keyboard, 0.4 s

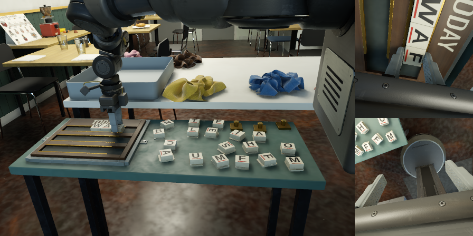R 374 106 533, 0 100 0, 97 0 -25, 110. L -222 403 826, 0 100 0, 14 0 99, 35. Base. Camera 437, -2 42 91, 100 5 0

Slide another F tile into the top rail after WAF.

L> d1 r12 z8
